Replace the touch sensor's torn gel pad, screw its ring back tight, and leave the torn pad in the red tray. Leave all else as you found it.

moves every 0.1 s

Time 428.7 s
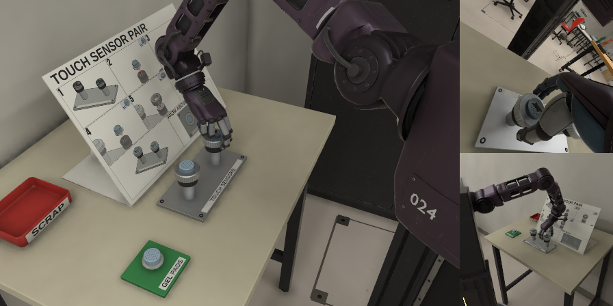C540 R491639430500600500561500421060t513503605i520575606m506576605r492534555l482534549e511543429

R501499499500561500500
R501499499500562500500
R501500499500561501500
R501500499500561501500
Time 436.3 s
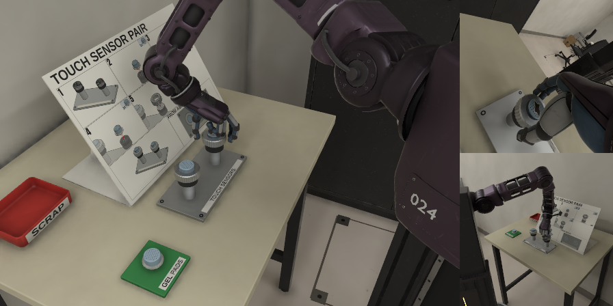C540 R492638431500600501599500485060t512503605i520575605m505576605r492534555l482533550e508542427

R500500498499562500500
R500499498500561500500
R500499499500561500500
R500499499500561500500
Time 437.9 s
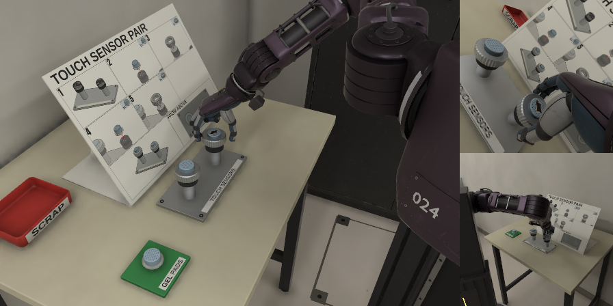C540 R492639430501600499402501520060t512503605i520575605m505576605r492534556l482533550e569556439

R498499499501558500500e494531504
R498498500501561500500e462504509
R498498500502557500500e443491510
R498499499502549500500e437485506
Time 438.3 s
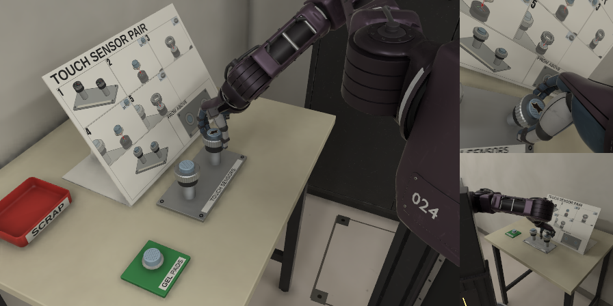C540 R492638431500600499448501585060t512503605i520575605m505576605r492534556l482533550e559563441

R499499499502543500500e434475500
R500500499501532499500e445474496
R500500498501517499500
hold
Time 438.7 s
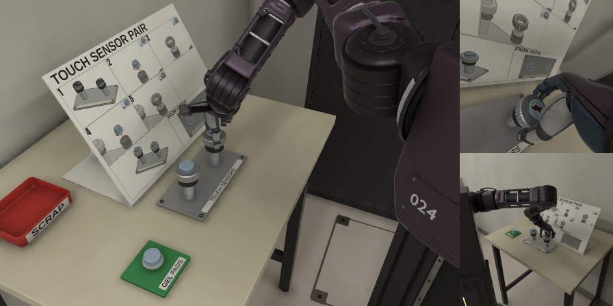C540 R492638430499600500483500599060t512503605i520575605m505576605r492534556l482533550e540555441

R500500499
hold
Rt500506500i500495500m500494500e497498499
R500500499500499499500t500512500i500489500m500488500
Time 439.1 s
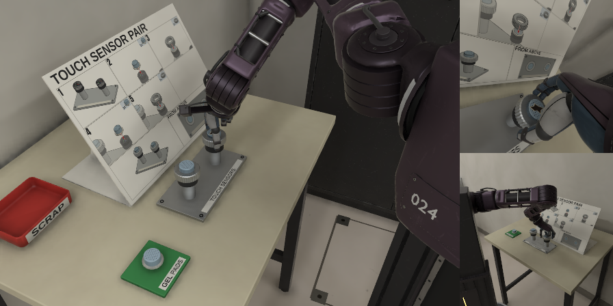C540 R492638431500600500483500599055t512505605i520573605m505573605r492534556l482533550e539555441

Ri500489500m500488500e494493498
R500499499500498500500t500501500i500499500m500499500
R500500498500496500500t501512499i499496500m500496499r499500498l501500499e495491498
R500500498500487500500t502525496i499490499m500490497l501500498e495483496
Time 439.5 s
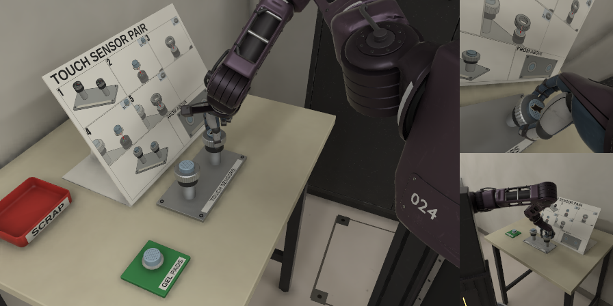C540 R492639431500600500478500598047t513510605i520569606m505569606r492534555l482533550e537552440

R500499498500474500500t502531493i499485498m500486496r500500497
R499499499500458500500l501500498
R499499499500445501500t502532491i499482497m500482495r500500498l501500498
R499499499500439501500r500500498
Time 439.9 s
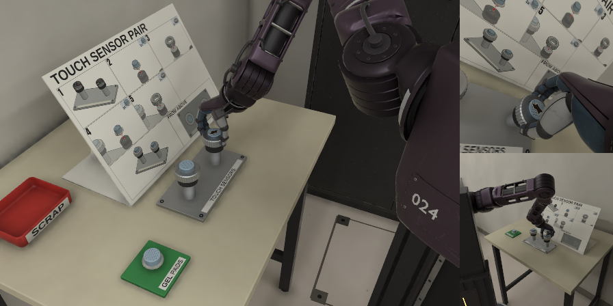C540 R492639431500600500425500566044t512511605i520568606m504568605r492534552l483533547e543543439

R499499499500437500500m500483496r500500498l500500498
R499498499500438500500i498484497r500500498l500500498
R500499499500437500500
R500499499500438500500i498485497m501485496r500500498l500500498
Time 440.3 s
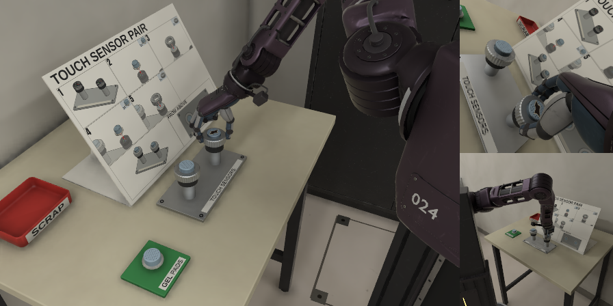C540 R492638431500600500401500483044t512510605i520567605m504567605r492533550l482533545e553540438

R500499499500438500500
R500499499500438500500
R499499499500438500500r500501499l500501499
R499499498500438500500
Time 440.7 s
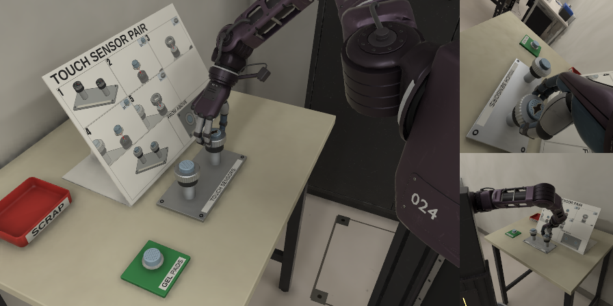C540 R492638431500600501451501413044t513511605i521567605m505567606r492534549l482534544e551550441

R499498498500438500500
R499498498500439500500
R499498499500438500500m500484495r499501499l500501499e449502492
R499498499500438499500e443490485
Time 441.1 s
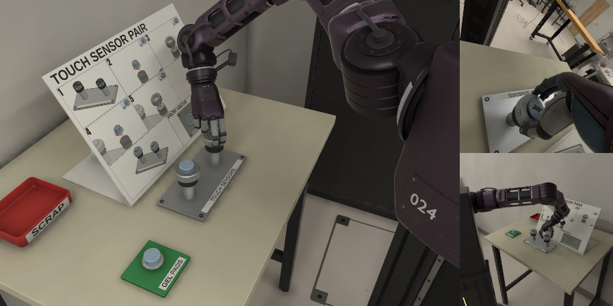C540 R492638431499600500536500407044t513511605i521568605m505568606r492535548l482535543e534554440

R499498498500438499500e446485481
R499498498500438500500e453484479
R499498498500437500500e462484479
R500498498501437500500e468482479
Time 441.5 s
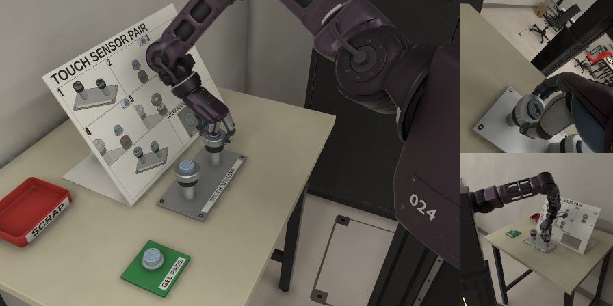C540 R492638431500600500595500469044t512511605i521568605m505568606r491535547l482535543e515547433

R500498498501438500500e473478478
R500498498500438500500e480479480
R500498498500438499500
R500498499500439500500
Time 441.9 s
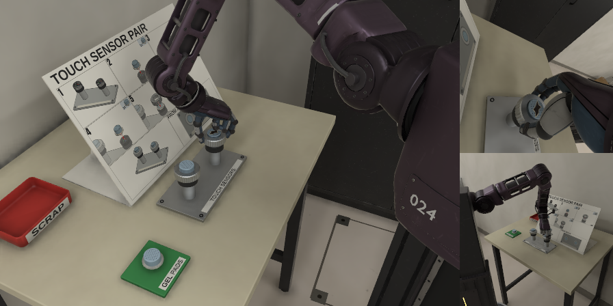C540 R492638431501600500584499554044t513511605i521568605m505568605r491535547l482535543e506539425

R500498499500438500500
R500497499500438500500
R500497499500439500500
R500498499500439500500e509487500
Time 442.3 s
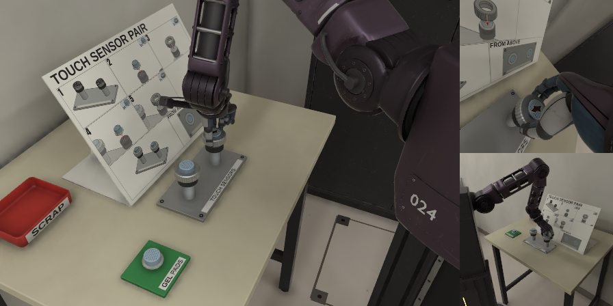C540 R492638431501600500512500599044t512511605i521568605m505568605r491535547l482535543e506533422

R500498499500442500500
R500497498500462501500
hold
hold
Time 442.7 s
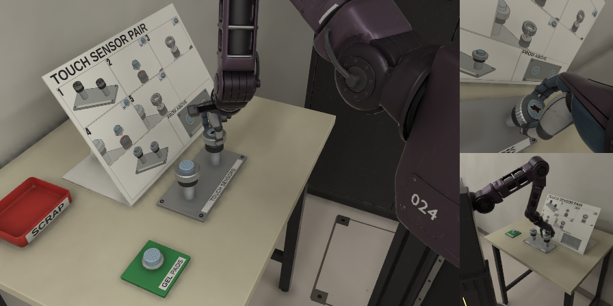C540 R492637430500600500468500595044t512511605i521568605m505568605r491535547l482535543e510530423

R500500499500500500500
R500500499
hold
R500496499
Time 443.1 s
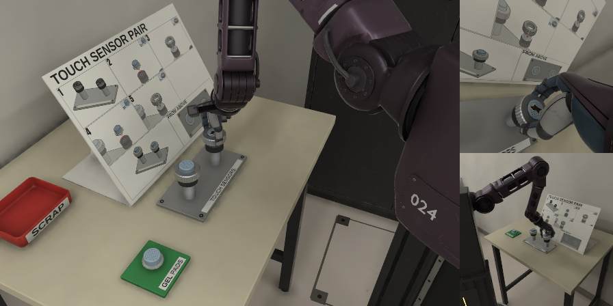C540 R492638430500600500468500595044t512511605i521568605m505568605r491535547l482535543e510530423

R500491499
R501483501500501500500
R504476503500504500500
R514481512500511500500t503532491i497483497r500501499
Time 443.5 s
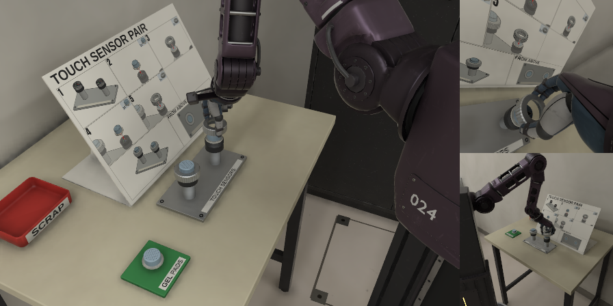C540 R493630432500600500472500596044t512511605i521568605m505568605r491535547l482535543e512523420

R527495526500523500500
R535510536500533500500
R537520538500539500500
R532530532501541500500
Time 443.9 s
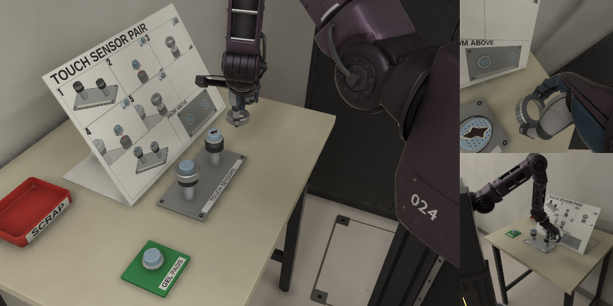C540 R507635446499600499518501598044t513511605i520568605m505568605r491536547l482535542e514524422

R525540524501540499500
R517544515501534499500
R509540507500523499500
R504530502500513500500
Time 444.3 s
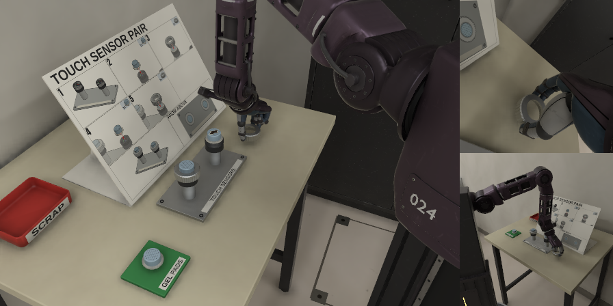C540 R513652451500600499557501582044t513511605i520568605m505568605r491536547l482535542e508540427

R502519500
R501510499
Rt501524495i498487498m501487497
Rt501523495m501488497
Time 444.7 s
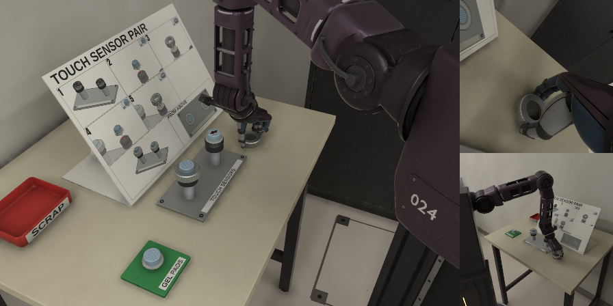C540 R513656452500600500559501581045t513511605i520568605m505568605r491536547l482535542e507546428

hold
hold
R500499499501501500500t500512499i499494500m500494499
Rt500501500i501500500m499500500
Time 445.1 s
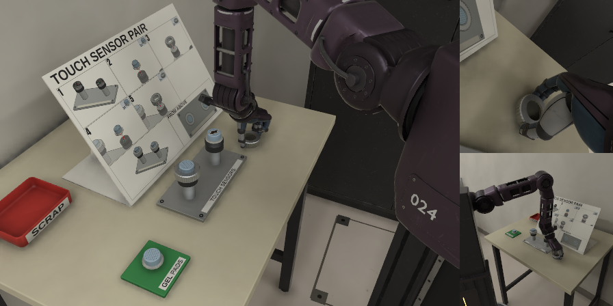C540 R513656452500600500559500580046t512510605i520568605m505568605r491536547l482535542e507546428

R500499498500502500500t500498500i500502500m500502500
Rt500497500i500504500m500504500
R500494499t500491500i499509500m501509500r500500501l500500501
R500488499500502500500r500497503l500498504
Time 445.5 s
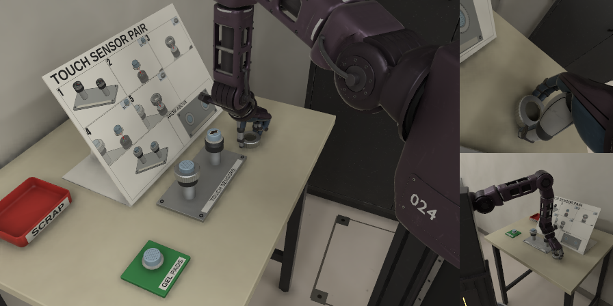C540 R513654452500600500561500579058t512504605i520575606m505574606r491536547l482535543e507545428

R499481497500509500500t500496500i500503500m500503500r500498505l500499503
R497476493500518499500t500501500r500499503l501498505
R494477488500529500500r500500502
R492482484500537500500i500499500r500501503l501499503
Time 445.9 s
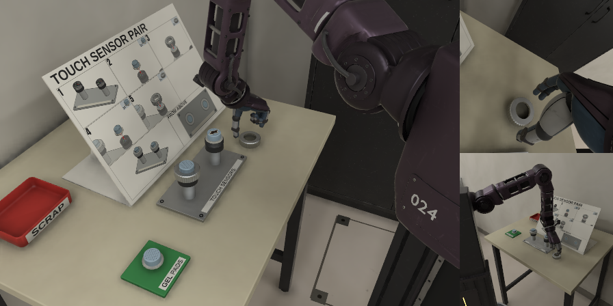C540 R511646449500600500582500557061t512503605i520576606m505575606r492534551l482533548e509538426

R491486483500541500500
R490489482499542500500r500501503l500500501
R491490483499543500500r500500502l500500501
R491490484500543500500
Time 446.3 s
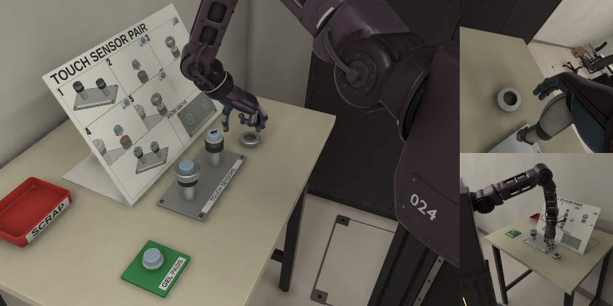C540 R507641442500600500600500501060t512503605i520576606m505575606r492534555l482533549e511538427

R490490485500542500500
R490491486500542500500r500499501
R489491487500542500500e507504506
R488490488500542500500e509502506
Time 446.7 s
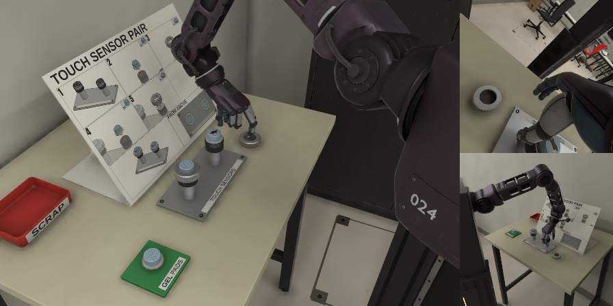C540 R502637437500600501583500444060t512503605i520576606m505575606r492534556l482533550e513538429

R487489488499542500500
R486489488499542500500
R484489488500541500500
R483489489500538500500
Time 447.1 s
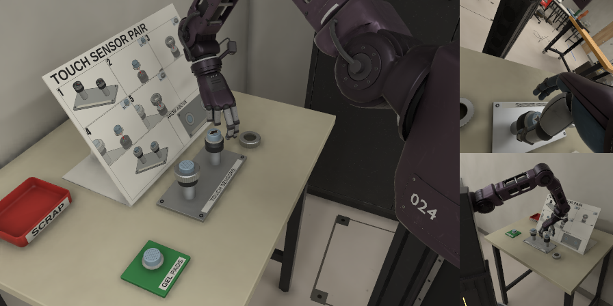C540 R496633433500600500538500407060t512503605i520576606m505575606r492533556l482533550e517537430

R484489491500530500500
R487491493500522500500
R492495496500511500500
hold
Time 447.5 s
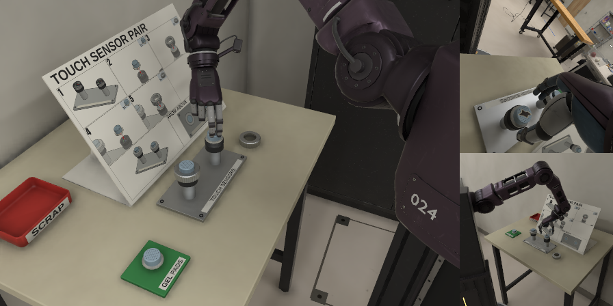C540 R491630431501600500512500401060t512503605i520576606m505575606r492533556l482533550e519534430

hold
R500500498500500501500
hold
hold
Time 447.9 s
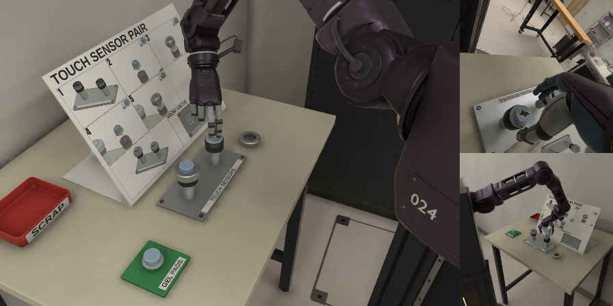C540 R491630431500600500512500401060t512503605i520576606m505575606r492533556l482533550e519534430

R501508499t500511500i500490500m500490500
R501516500t500507500i500497500m500496499r500500499
R501517500t500503500i500498500m500496500
R501513499t500503500i500496500m500496500
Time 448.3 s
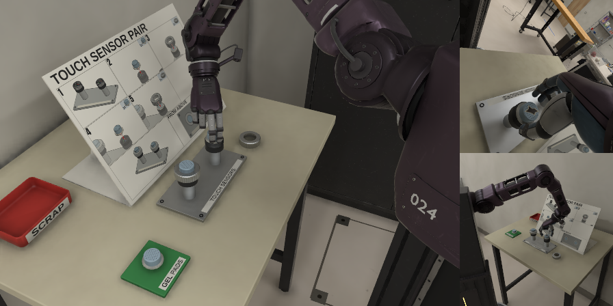C540 R492635431500600500512500401049t512509605i520571606m505570605r492533555l482533550e518538431

R501506499t500503500i500496500
hold
Rt500505499i500498499m500497499
Rt501517497i500492499m500491498r500501498l500501498
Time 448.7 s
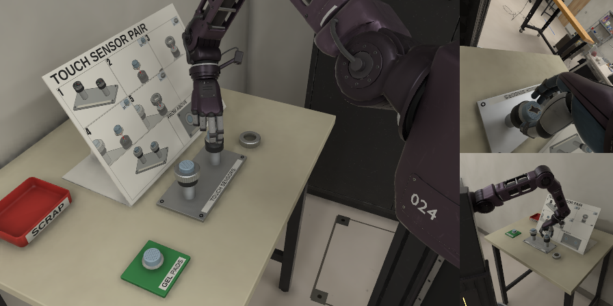C540 R492636431500600500512500401039t513514604i520566605m505565605r492533555l482533550e517539431

Rt500505499i500497499m500497499r500501500l500501500
Rt500501500i500496500m500497500r500500501l500500501
Rt500495501i500491500m500497501
Ri500490501m500497501
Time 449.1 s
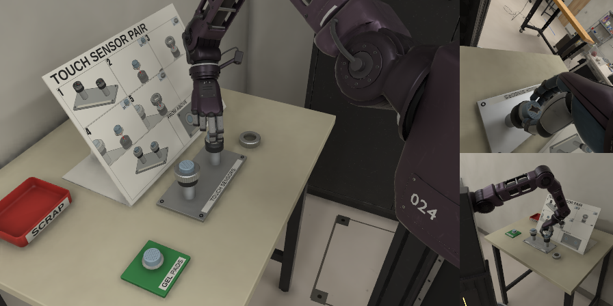C540 R492636431500600500512500401028t513518604i520558605m505559605r492534556l482533550e517539431

Ri500496501m500496501
Ri500501500m500495500
Rm500495500
Rt500508499i499493498m500497498r500500499l501500499
Rt501516497i499488498m500493497r500500497l501500498
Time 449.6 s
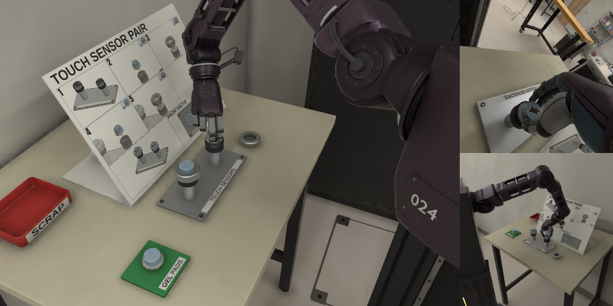C540 R492636431500600500512500401024t513519604i520555605m505556605r492534555l482533550e517539431

Rt502523494i498486496m500490495
Rt502520494l501500498
R500498499t502521494i498486496m500489496r500500498l501500498
R500494499t501518494i499487496m500490496r500500498
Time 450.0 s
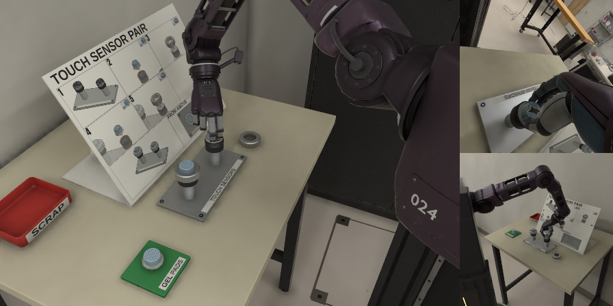C540 R492636431500600500512500401022t513521604i520554606m505555605r492534552l483533547e517539431

R499487499500501500500t501516495i499488496m500491497r500500498l500500498
R499478499500502500500t501519494i498487496r500500498l500500498
R493474491500507500500t502521494m499491497r500500498
R481476477500515500500r500500498l500500498
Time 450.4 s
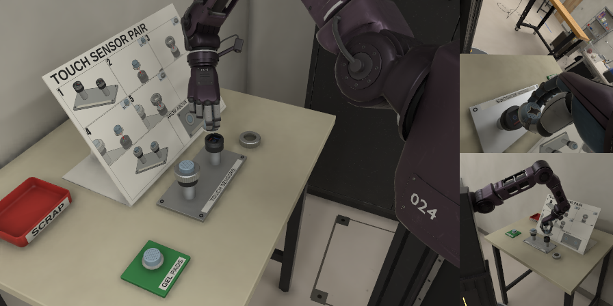C540 R490627429500600500505500400021t512520604i521553606m505555605r492533550l483533545e520533430

R469486466499523500500t503518495i498490497m499492497r500501498
R462498459499528500500t503517496m500493498l500501499
R459507457498533500500t503519495m500492497l500501499
R459510457498537501500t503521494i498488496m500491497r500501499
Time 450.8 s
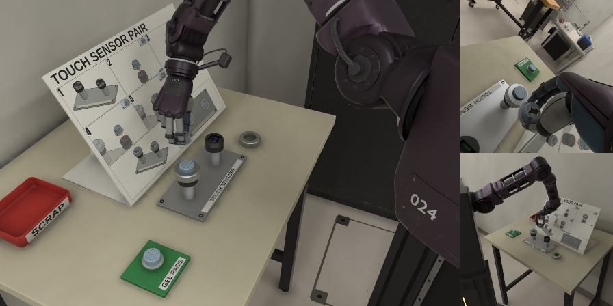C540 R474627413500600499464499407022t513520604i521553606m505555605r492534548l482534544e518530428

R460511457499540501500t503522493i497487496m500491496l500501499
R460511457499542501500
R459510458499543502500r499501499
R458510462499544502500
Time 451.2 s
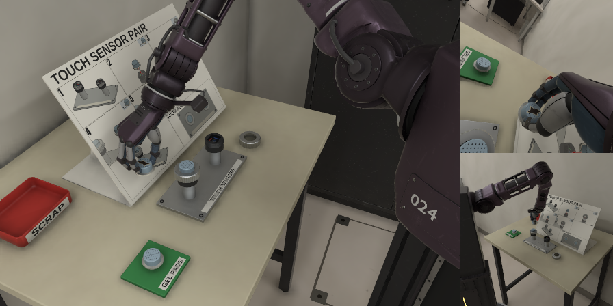C540 R457632397498600498418497442021t513520604i520553606m505555605r492535547l482534543e515535429

R455511467499544502500
R451511471500544502500
R447510476500542502500
R443510481501542503500
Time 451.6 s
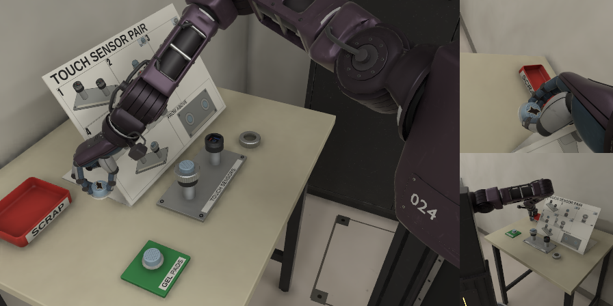C540 R436636387496600500400496500021t513520604i520554606m505555605r491536547l482535543e506557429

R442511488501541503500
R442511495501538502500
R443510500501534502500
R444509504501530502500
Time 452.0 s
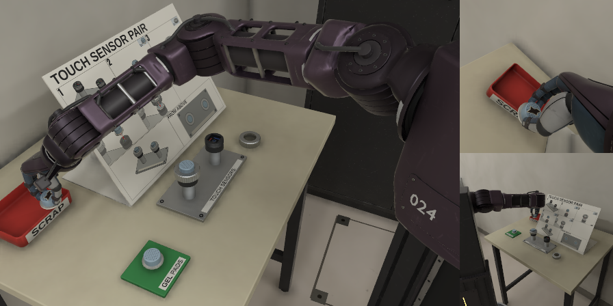C540 R412640387494600503413494549021t513520604i520554606m505555605r491536547l482535543e491579415

R452508505501524501500
R465507504501516501500
R479503502501509501500
hold
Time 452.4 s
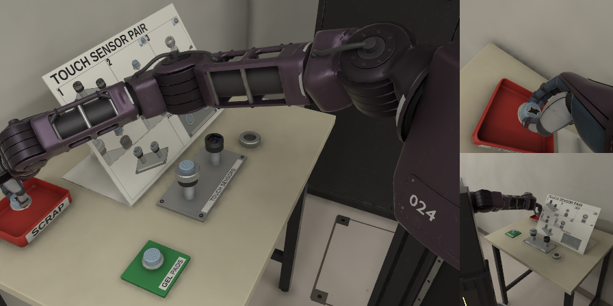C540 R399643389495600504425494566021t513520604i520554606m505555605r491536547l482535543e482587398

R499499500
Rt500515496i499489496m500495498l500501500
hold
hold
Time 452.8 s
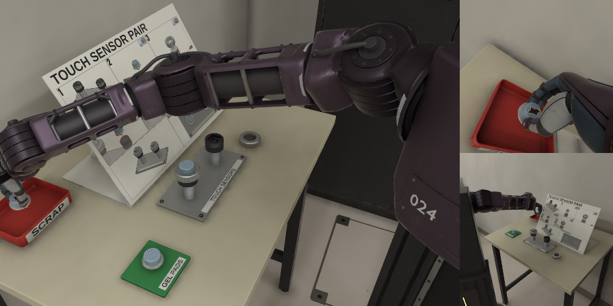C540 R399643389495600505425493566022t512520604i520553606m505555605r491536547l482535543e481587397

hold
hold
R502499500
hold
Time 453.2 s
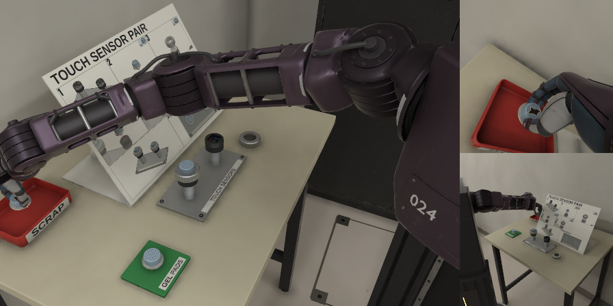C540 R399643389495600505425493566022t512520604i520553606m505555605r491536547l481535543e481588398

Rt503516496
hold
hold
R501506504
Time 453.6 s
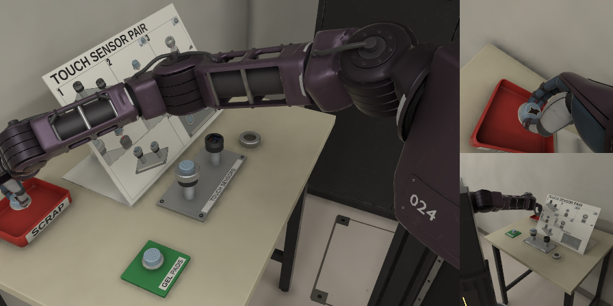C540 R399643389495600505425493566022t512520604i520553606m505555605r491536547l481535543e481587398

R500514508
R500519507
R500518504
R501515501
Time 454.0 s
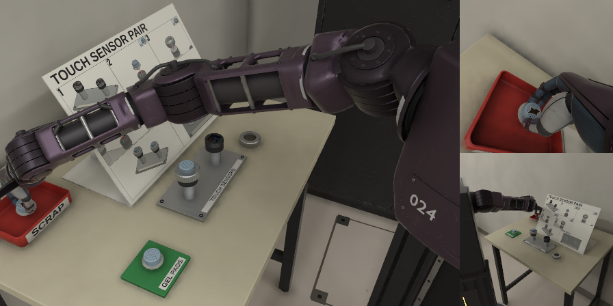C540 R399651392495600504425493566022t512520604i520553606m505555605r491536547l481535543e482590396

R501510500
R501505500
hold
Rt504517495i498489496r500501500
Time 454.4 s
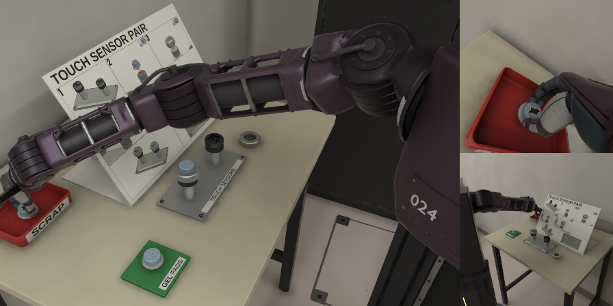C540 R399652392495600504425493566022t512520604i520553606m505555605r491536547l481535543e482592395

R502500500501500500500t504519495i498488496m500493498
Rt504521493i497487495
Rt503522493i497486495m500492497
Rt501511498i499493498m500496499
